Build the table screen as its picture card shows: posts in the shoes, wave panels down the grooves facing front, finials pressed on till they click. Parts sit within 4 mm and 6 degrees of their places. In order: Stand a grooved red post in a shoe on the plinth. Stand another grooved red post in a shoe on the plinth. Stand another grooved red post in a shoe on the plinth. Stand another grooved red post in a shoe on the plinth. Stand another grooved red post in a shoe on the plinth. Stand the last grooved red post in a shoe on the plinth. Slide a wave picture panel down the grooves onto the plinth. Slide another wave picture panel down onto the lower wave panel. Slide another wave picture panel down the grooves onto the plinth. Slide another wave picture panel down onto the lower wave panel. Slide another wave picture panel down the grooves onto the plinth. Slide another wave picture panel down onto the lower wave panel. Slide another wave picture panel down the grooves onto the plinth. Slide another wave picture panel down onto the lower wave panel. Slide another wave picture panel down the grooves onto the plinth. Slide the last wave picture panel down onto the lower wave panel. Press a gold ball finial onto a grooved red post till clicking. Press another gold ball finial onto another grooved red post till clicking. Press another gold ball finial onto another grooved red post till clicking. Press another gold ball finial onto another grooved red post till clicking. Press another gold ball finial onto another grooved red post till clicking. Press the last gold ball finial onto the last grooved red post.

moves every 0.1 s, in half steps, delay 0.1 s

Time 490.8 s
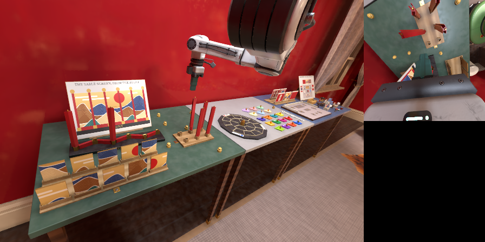C528 R520571468500600500527500404000e582516409

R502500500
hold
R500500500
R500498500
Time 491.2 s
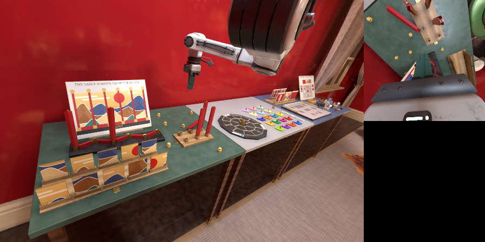C528 R520570468500600500525500403000e582516409

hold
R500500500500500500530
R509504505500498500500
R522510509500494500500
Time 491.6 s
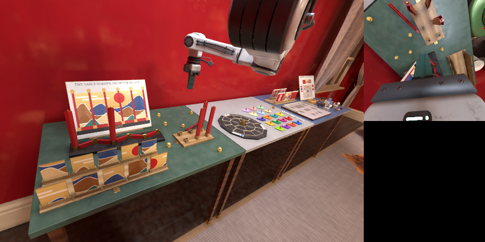C528 R520570468500600500525500403000e582516409

R542520519500488500500
R562530528500482500500
R577536536500478500500
R584538539500476500500e516500489
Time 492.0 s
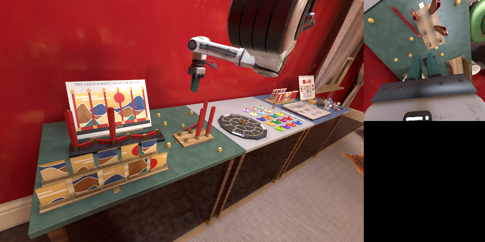C528 R530576473500600500535500406027e585518406

R580540539500476500500e513496492
R575538536500478500500
R555540523502484500500
R531546513502490500500
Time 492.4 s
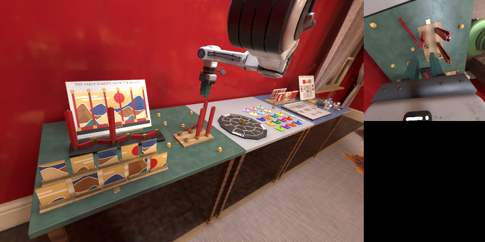C528 R546584481500600499550500413030e587518405

R511550504
R502548502
R500540500
R500532500
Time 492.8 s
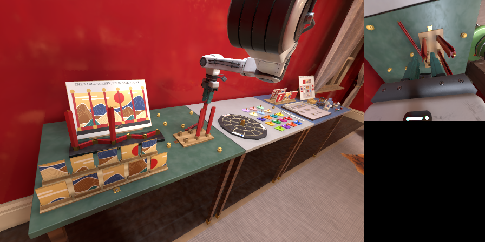C528 R549594482500600500553500415030e584523404

R500518500
hold
hold
hold
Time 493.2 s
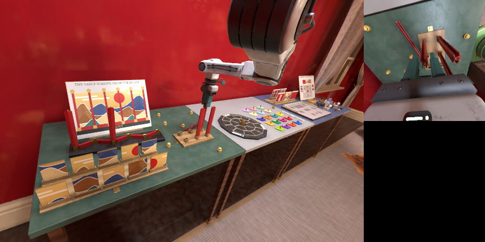C528 R549598482500600500552500415030e584525404

hold
hold
hold
R500500498
hold
R500500498
hold
hold
R500498500500500500470
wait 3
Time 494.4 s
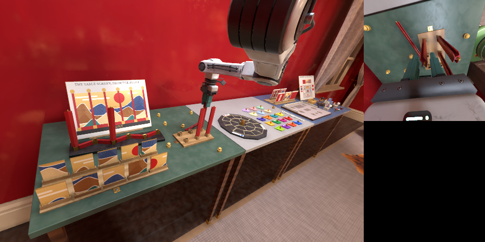C528 R549598482500600500552500415028e584525404

hold
hold
R500498498
R500486498
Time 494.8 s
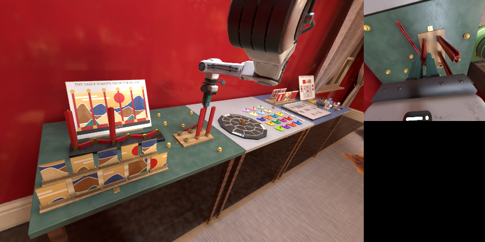C528 R549598482500600500552500415015e584525404

R500468500
R498438500e513466506
R494414499500504500500e517452507
R477400496500514500500
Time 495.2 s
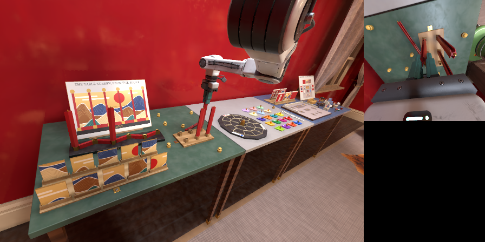C528 R548588482500600501552500415015e587518405

R454404494498526500500
R427428490498540500500
R405454488500554500500
R392482486500562500500e452500528
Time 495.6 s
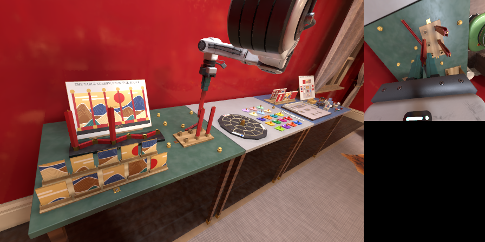C528 R537571480500600500531500405015e583514409

R388498486500564500500
R388508486500566500500
R388512484500566500500
R390512484500566502500
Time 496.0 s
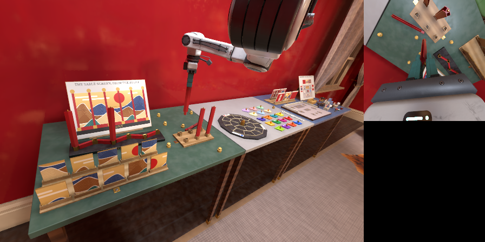C528 R513571477501600500484500401015e569517415

R388510484500564502500e426516521
R388510484500564500500e420512520
R388510482500566500500e418510516
R390512476500568500500e418514510
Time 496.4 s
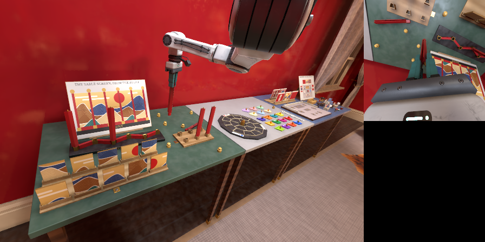C528 R489573474500600499441500420015e552520419

R393510469502568500500e422516505
R396510461502568502500e425522500
R399510452500568502500e428522496
R403510443500566500500e432522491
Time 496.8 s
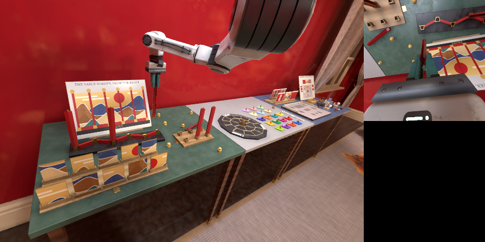C528 R467576467500600500409500458015e536524419

R406510437500566500500e433522489
R409512432500566502500e437528484
R413510429500566502500e438526482
R413510428500566500500e434522479
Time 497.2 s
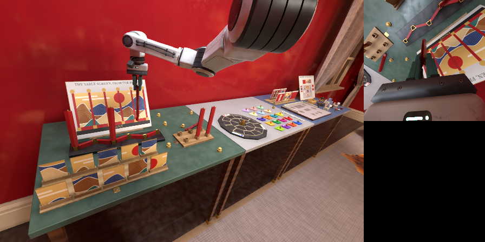C528 R447578453500600500400500505015e522529416

R413510428500566500500e431520477
R413510428500566500500e429518474
R415510427500564502500e428518470
R415510427500564502500e427514466
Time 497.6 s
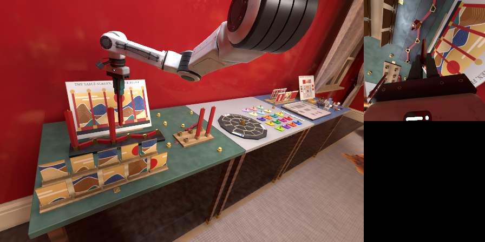C528 R428580438500600500414500551015e507533411

R415510429500564500500e425508462
R422510436500560500500e429506461
R434510444502550502500e441504465
R457514463502534502500
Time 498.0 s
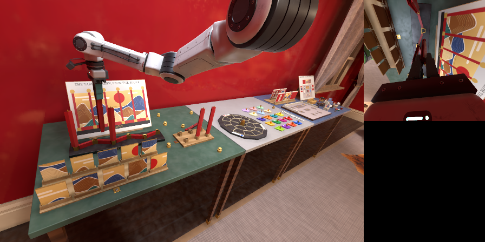C528 R411583424500600499445501583015e492534403

R479516481500516502500
R495514495500506500500
hold
R500500500500500500500
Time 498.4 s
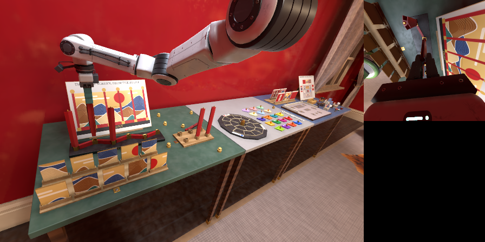C528 R406586420500600500455500589015e490535401

hold
hold
R500508500
R502520500
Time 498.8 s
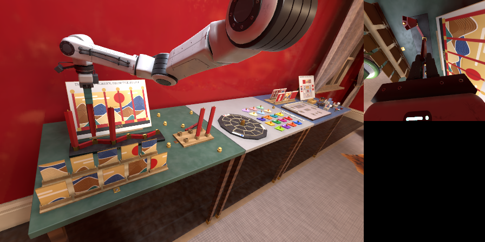C528 R406586420500600500455500589015e490535401

R502526500498500500500
R502524500
R500524500
R500526500
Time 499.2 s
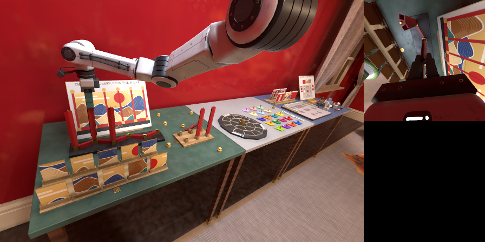C528 R407592420500600499455501589015e490537399

R500526500
R502524500
hold
R500504500
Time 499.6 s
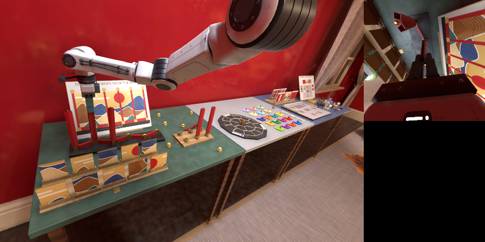C528 R407597420499600499455500589015e490539398

R500500500
hold
R500500498500500500512
hold
hold
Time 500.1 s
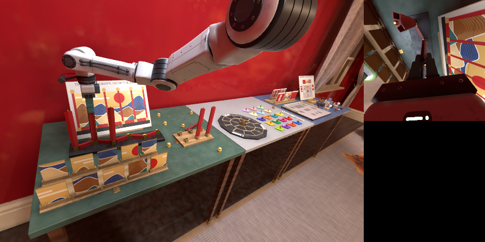C528 R407597420500600500455500589015e490539398

hold
hold
hold
R502496500
R500484500
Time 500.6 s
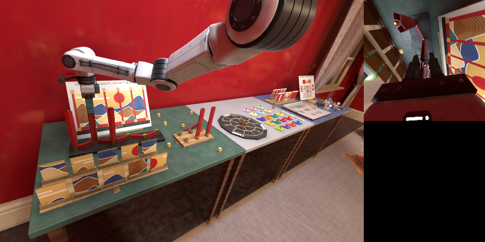C528 R407597420500600499455500589027e490539398

R500466502e504486513
R500436502e506474521
R507410503
R521398505
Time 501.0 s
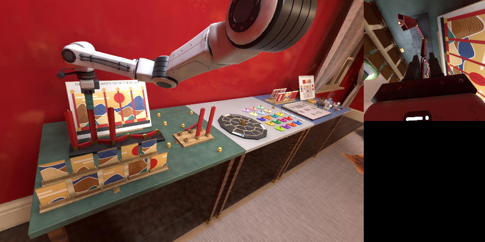C528 R407587420499600499455500589027e491535401

R542404509500500500503
R570426519e556496533
R591454525e577508534
R604484529500498498500e598504538
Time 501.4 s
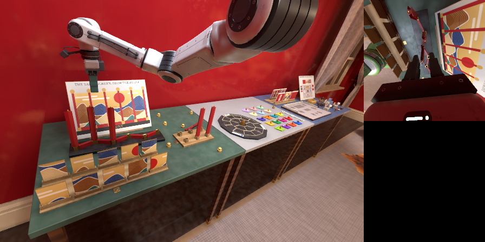C528 R418569423499600500455499589030e502534408

R608504528e613488544
R611514530500498498500e621474544
R613518530498498498500e622468536
R613518530498498498500e615484519
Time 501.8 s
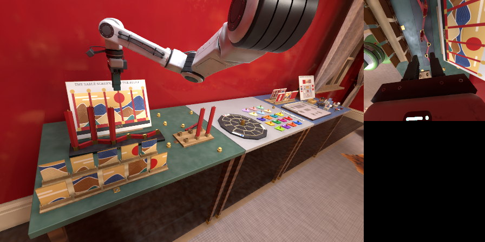C528 R440570429499600501453499588030e526530416

R612516528498498498500e606506500
R608518528498498500500e605500496
R609516530500498500500e607484496
R611516530500498498500e601488487
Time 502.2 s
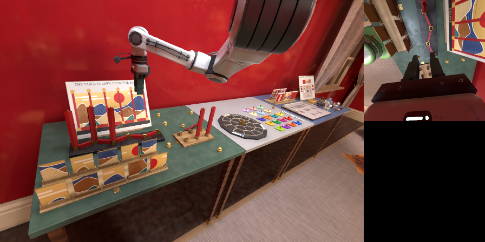C528 R464573436499600500452500588030e550529416

R610516528500498498500e593502476
R608516528500498500500e590508469
R608516528500498500500e586504467
R608514528500498498500e579500464
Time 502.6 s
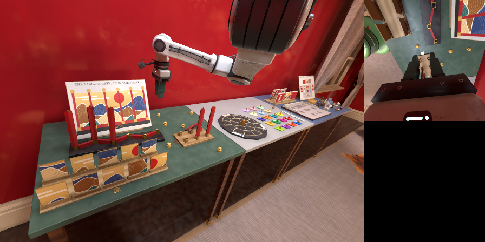C528 R487577442499600500451499587030e569530410

R608514528500498498500e575500461
R608516528e570500460
R609516530500498500500e566498460
R609514530e562494459
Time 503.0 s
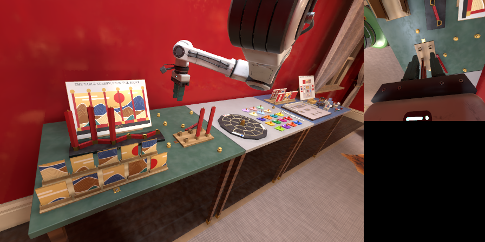C528 R510580448500600500450500586030e585530401

R608514528500498498500e556492460
R604514527500498498500e550492461
R598518526500498500500e543494464
R572524518500498500500
